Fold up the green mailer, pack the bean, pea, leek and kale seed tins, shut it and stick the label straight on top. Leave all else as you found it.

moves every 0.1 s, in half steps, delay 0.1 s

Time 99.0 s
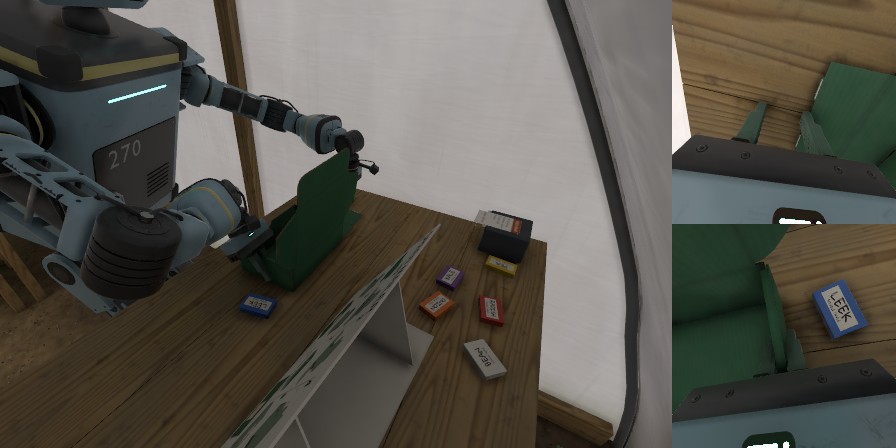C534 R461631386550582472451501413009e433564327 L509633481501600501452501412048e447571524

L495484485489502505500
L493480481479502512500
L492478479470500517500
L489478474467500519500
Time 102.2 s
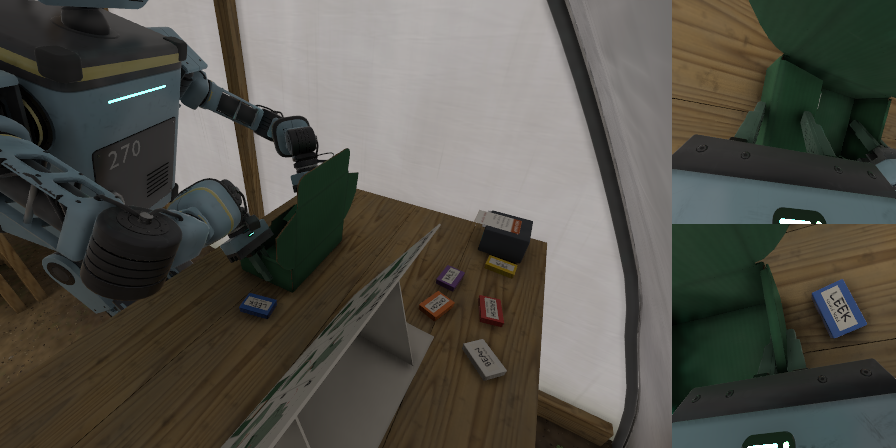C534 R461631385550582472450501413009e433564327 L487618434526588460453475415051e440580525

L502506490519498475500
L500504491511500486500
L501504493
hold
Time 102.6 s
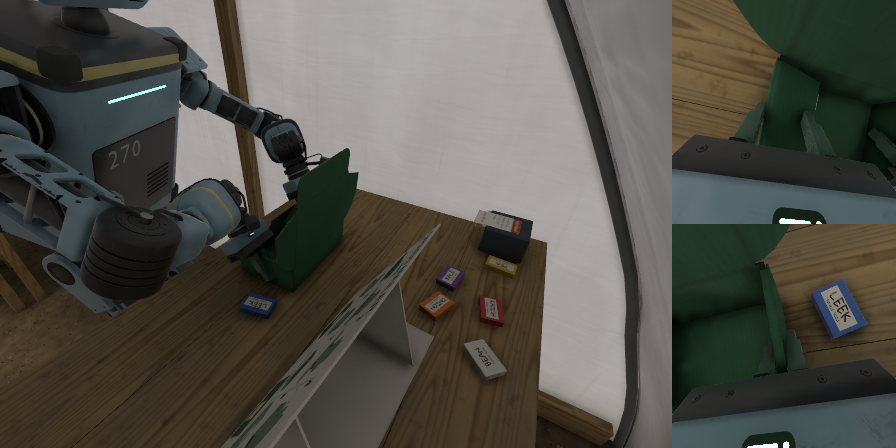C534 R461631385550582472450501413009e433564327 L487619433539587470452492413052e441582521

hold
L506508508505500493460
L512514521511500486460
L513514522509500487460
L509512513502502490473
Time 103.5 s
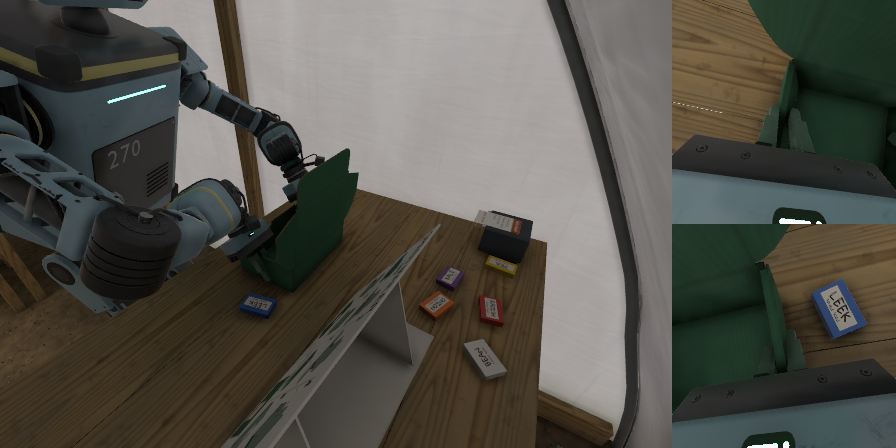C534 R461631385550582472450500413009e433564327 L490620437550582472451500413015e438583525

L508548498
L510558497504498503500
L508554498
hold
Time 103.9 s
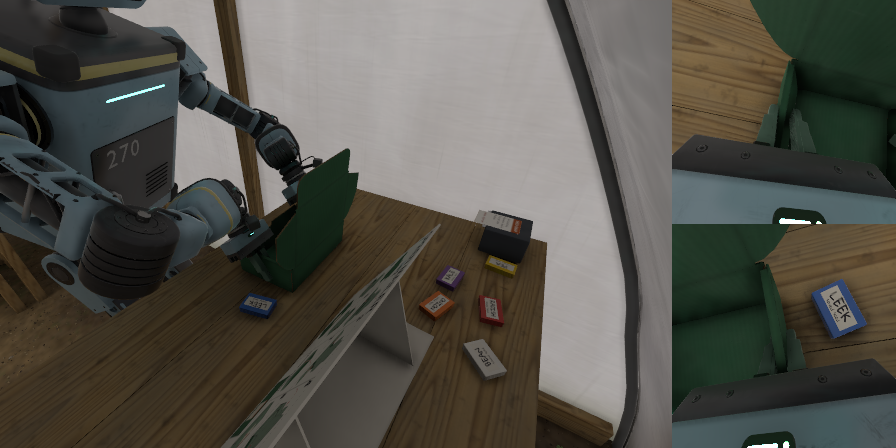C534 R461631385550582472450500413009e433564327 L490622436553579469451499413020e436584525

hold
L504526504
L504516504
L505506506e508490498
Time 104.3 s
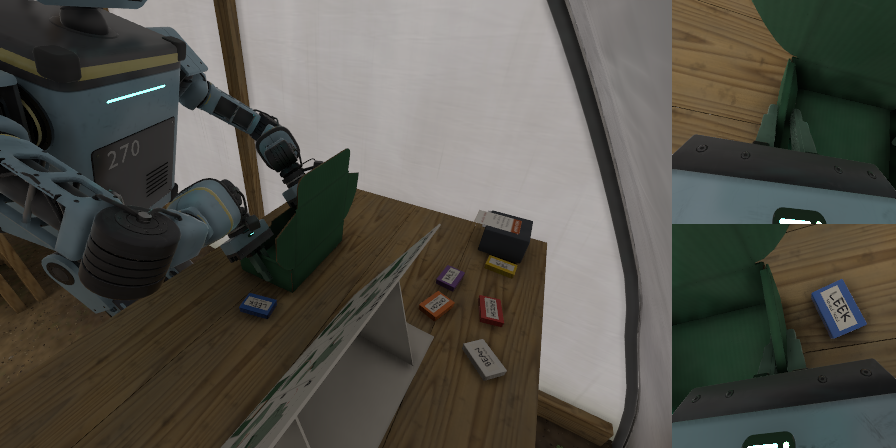C534 R461631385550582472450500413009e433564327 L490623436553579469451499413019e436585525

L504498507
L504496507
hold
hold
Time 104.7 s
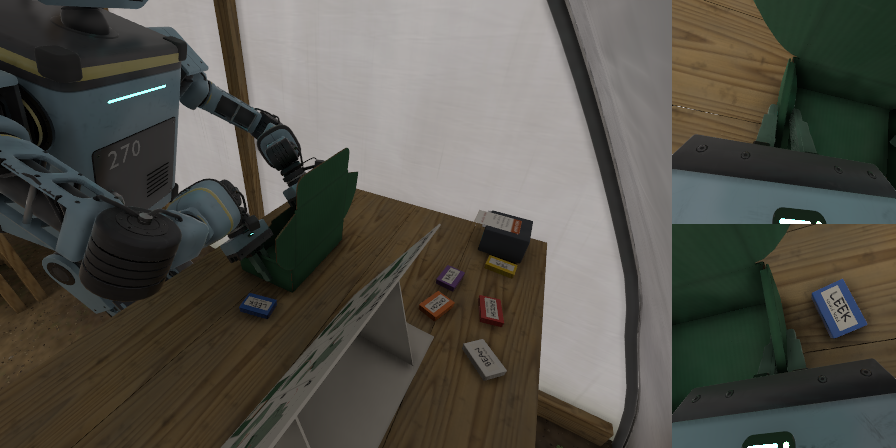C534 R461631385550582473451501413009e433564327 L490622437552580470451498413018e437583526

hold
L503502501504500500519
L501504497
L499514494
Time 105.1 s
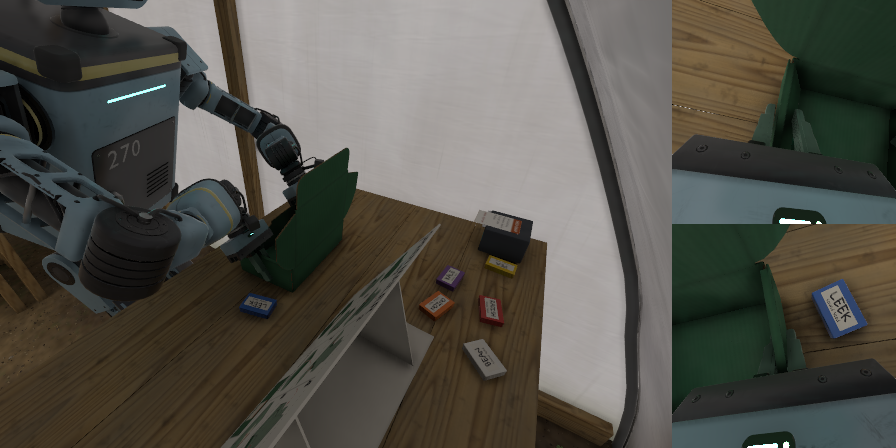C534 R461631385550582472451500413009e433564327 L490622437552580471451499413032e437583525

L499526494
L502528495
L503524496501500502500
hold
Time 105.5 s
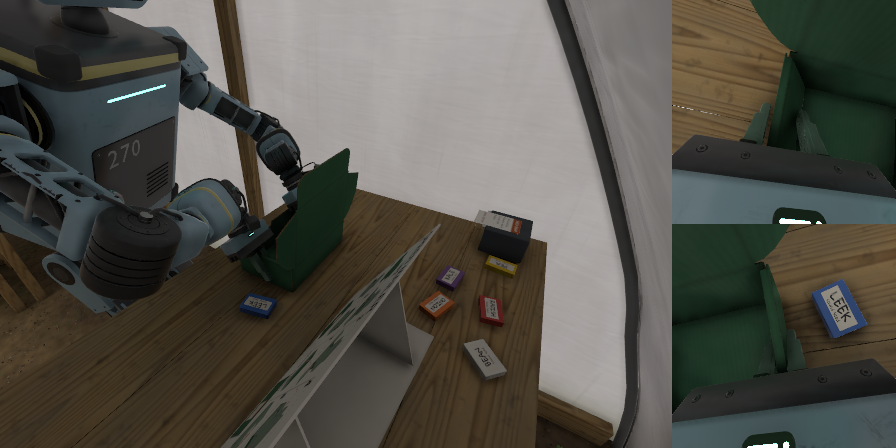C534 R461631385550582472451501413009e433564327 L490626435552580471451500413038e436585524

L502508499
hold
hold
L507502505502498499471
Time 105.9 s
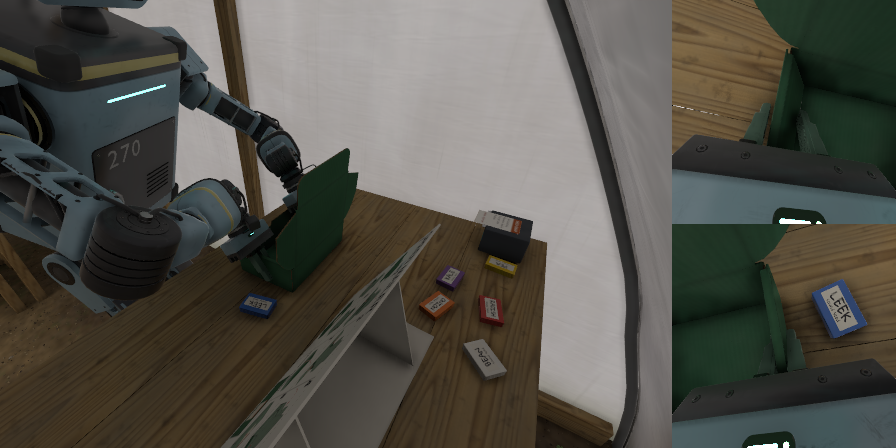C534 R461631385550582472451501413009e433564327 L490627435552581471451500413038e436585524

L510502511505496497500
L512500514507494496500
L512498516507494496500
hold
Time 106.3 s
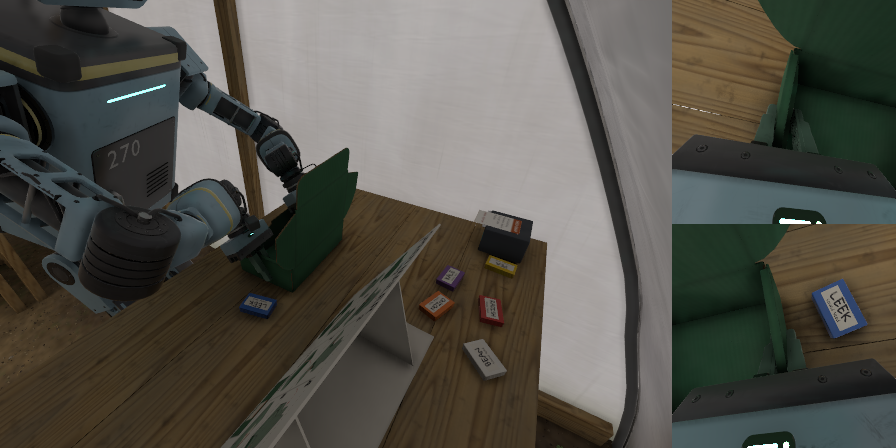C534 R461631385550582473451501413009e433564327 L490626436553580473452501412020e436585524

L511504513508494498500
hold
L507504505507496496496
hold
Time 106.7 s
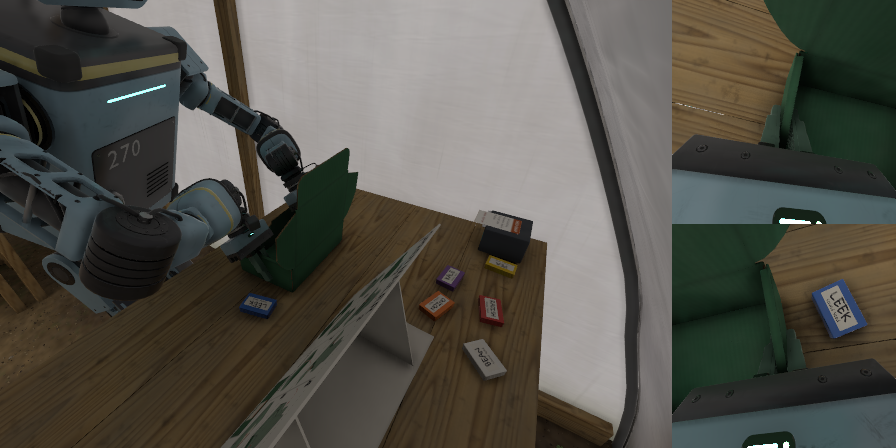C534 R461631385550582472451501413009e433564327 L491626438553581474453503412011e436585524

hold
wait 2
L505512502
L506522504
L504532504
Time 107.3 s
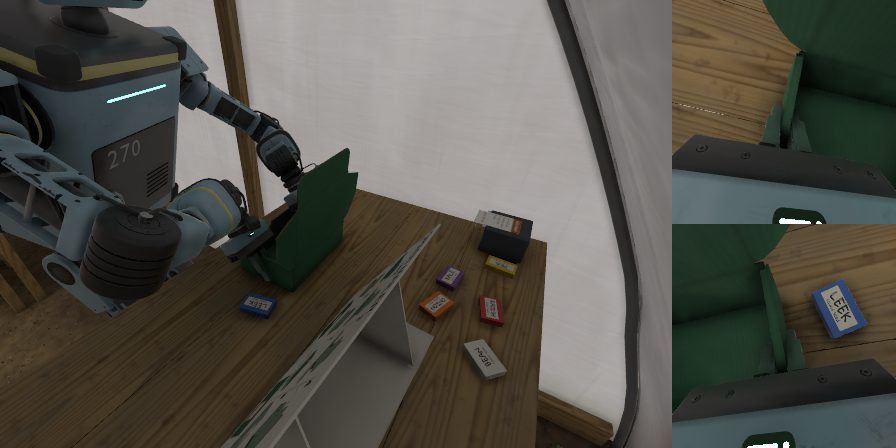C534 R461631385550582472451500413009e433564327 L491626438554580475453504412011e436585524

L503538510504496500500
L502542513
L503542514
L503542514
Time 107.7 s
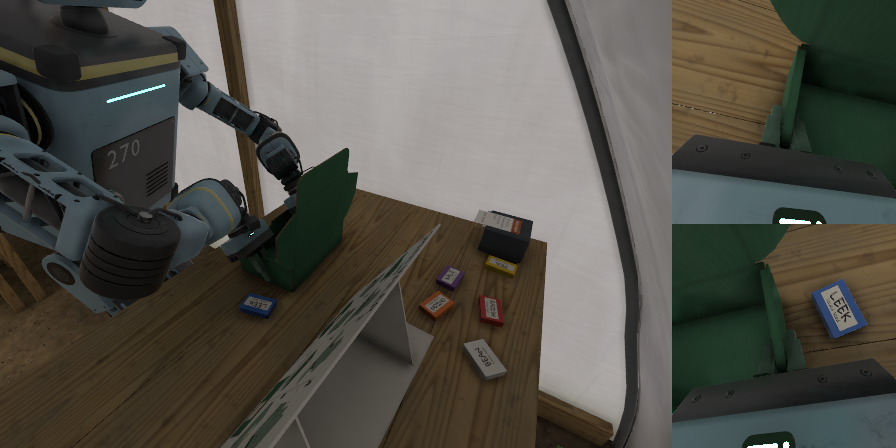C534 R461631385550582472451501413009e433564327 L491629438554580473452502412010e435586525

L503544516
L503544516
L503544516
hold
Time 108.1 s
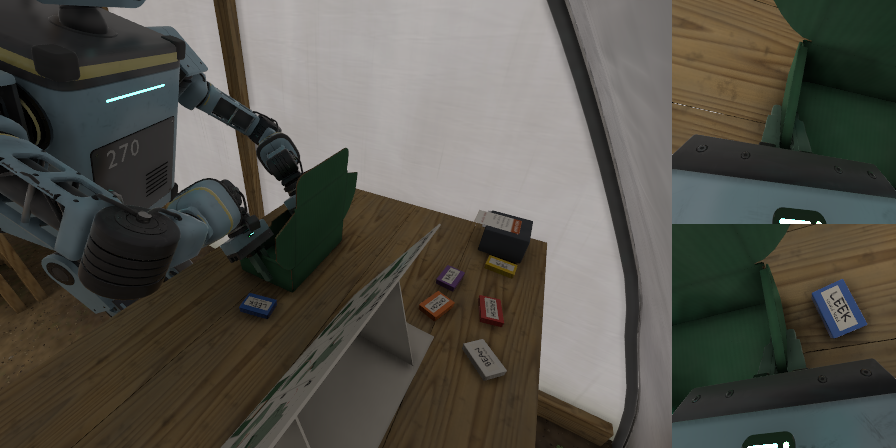C534 R461631385550582472451501413009e433564327 L491630438553581474452502412010e435586524

hold
hold
R502536495497500499536 L504540507501496497535
R502542499500500500500 L502540499500500500500
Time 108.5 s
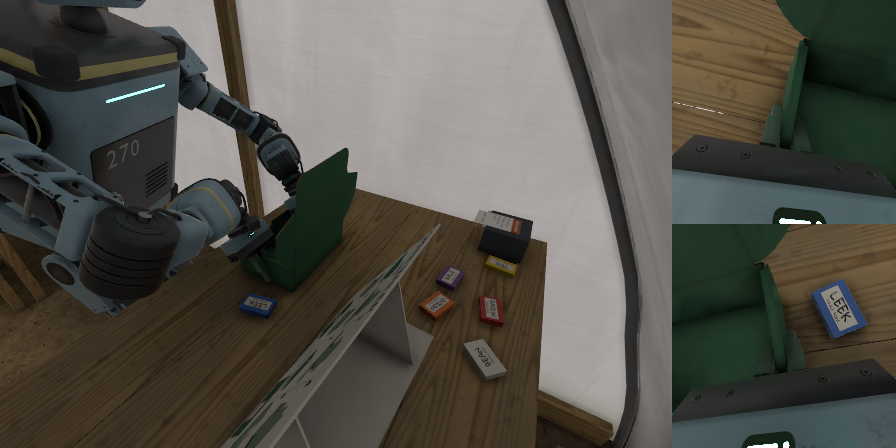C534 R461631385550582472451501413009e433564327 L491630438552581474452503412010e435586524

R503542501 L503538496
R503534496 L505532497
R504514496 L505514497e495504503
R504496496 L505498497e498498505
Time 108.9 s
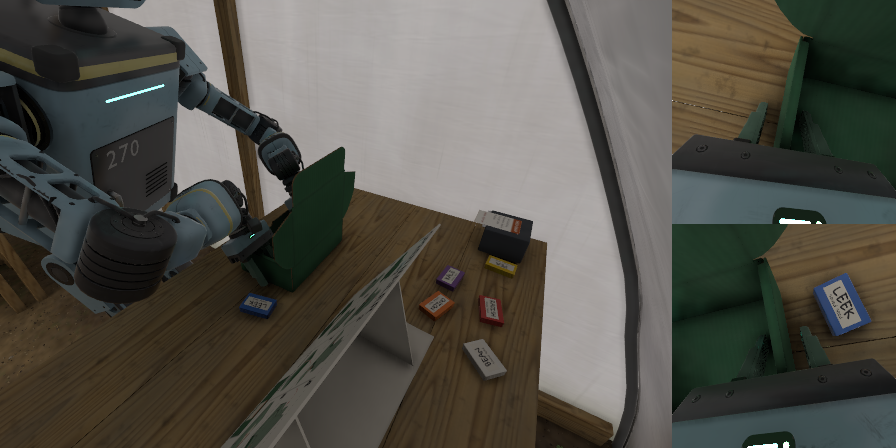C534 R460632386547585475451502413045e432564326 L490631438549583475452502412045e436586523

R504490496 L505492497
R500488500 L500486500
R488476508 L484470508
R474458515e512482514 L470450517
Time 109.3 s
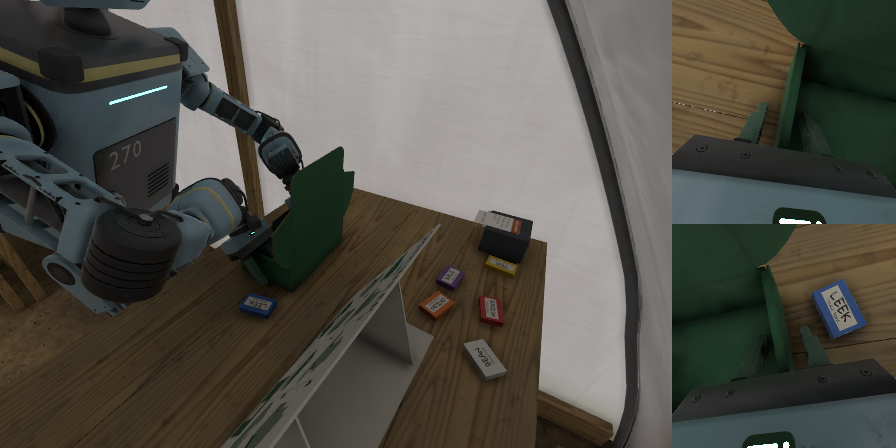C534 R461630386549583473451501413045e433564326 L490629438551582475452502412045e436585524

R465440519 L464430522
R462428523e522462522 L464414522
R463422520e532430529 L474406520
R469418513498500501500e534400532 L486400518
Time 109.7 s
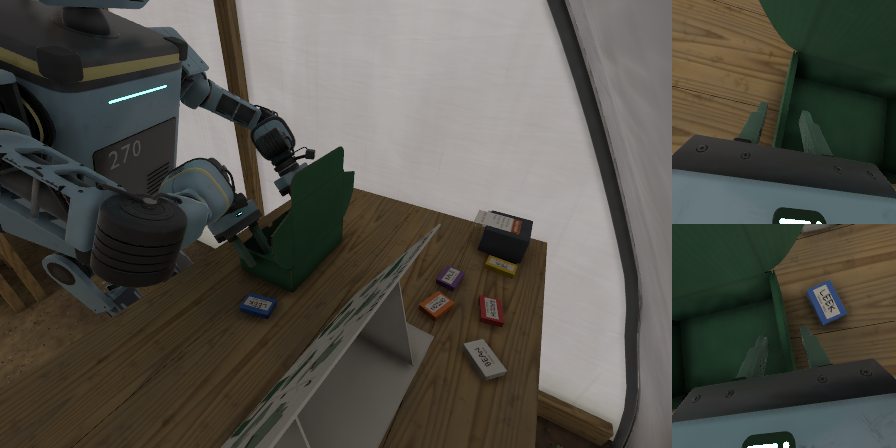C534 R454617390550582473451501413045e436558330 L483614442552581474452503412045e436580530

R479418495496502504500e523380520 L502400513
R489422477494502505500e507372501 L515400508
R498440461499502503500e489394472 L525400506
R506462457504500498500e478438455 L532400506
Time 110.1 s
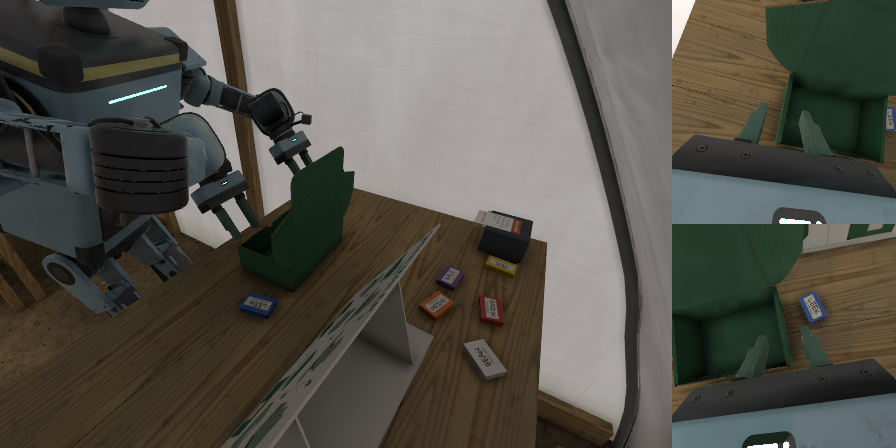C534 R449599389549582470450498413045e441534333 L483592445552581474452503412045e442571531

R506484471 L535404507
L538402510
R500502500501500502500 L540406514
L543406515
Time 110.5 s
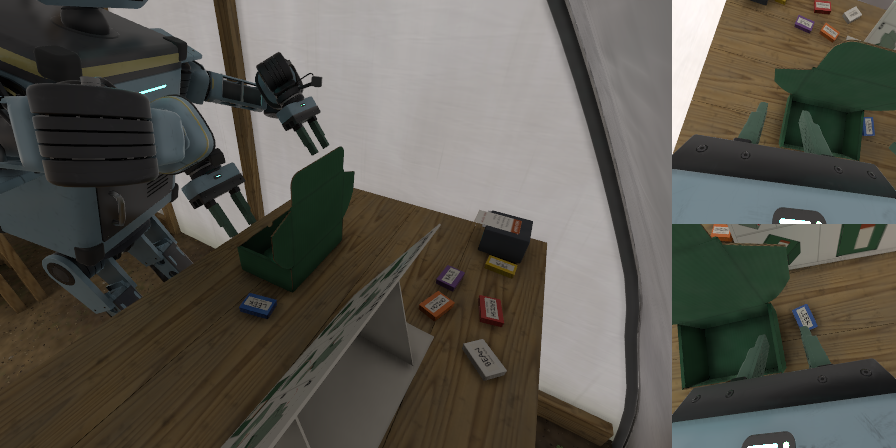C534 R450594383550582472451500413045e438525327 L490570447552581474452502412045e449560528

R500502500 L543404515502498499500
L542408513
L537420513e518450487
L530436512e510450497
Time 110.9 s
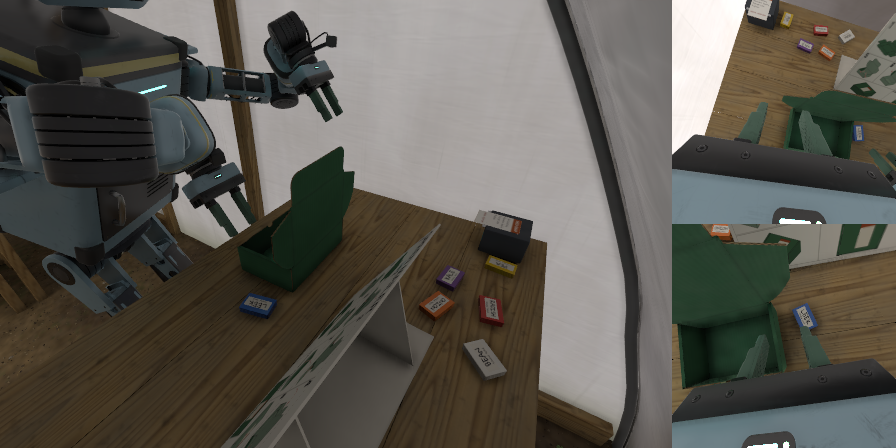C534 R450594383549582472451500413045e438526326 L500547450552581474453503412045e455547524

L517464507e504468500
Le499488503
L502502499
hold
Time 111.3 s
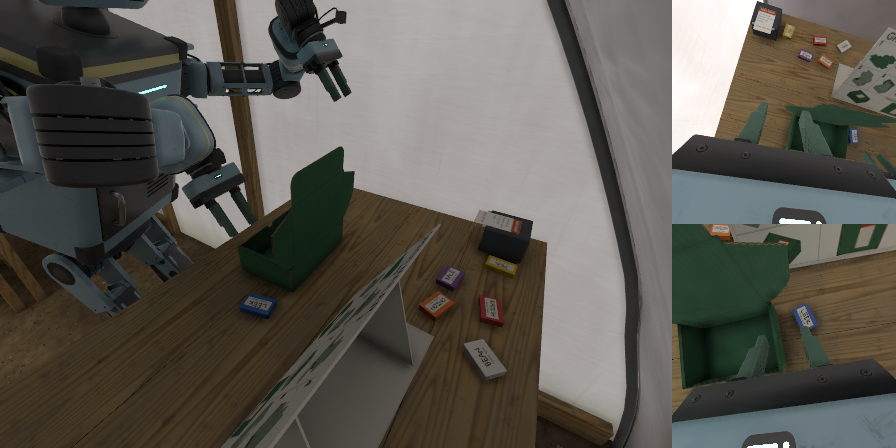C534 R450594383549582472451500413045e438526326 L503540451552581474453503412045e456542524

hold
hold
R497502499 L499504503
hold
